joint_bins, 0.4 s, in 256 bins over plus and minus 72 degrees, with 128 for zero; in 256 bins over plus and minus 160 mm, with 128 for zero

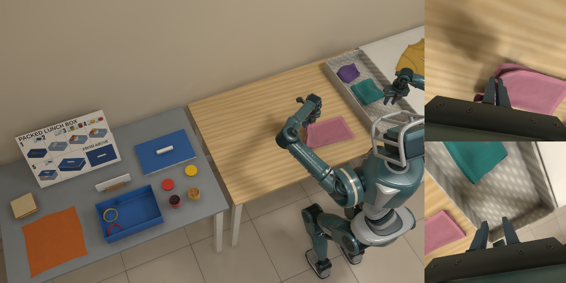R joints 128 67 -118 109 -74 92 -122, 410 -332 960, 0 0 -100, -33 -94 0, 31. L joints 107 26 -110 90 -75 77 -121, 494 105 882, 0 -1 -100, 0 -100 1, 4. Torso joints 298. Base. Camera -409 993 2601, 49 -19 -85, -38 -93 -1

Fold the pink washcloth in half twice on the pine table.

128 128 128 128 128 128 128 71 119 125 126 115 124 123 119 9 128 128 128 128
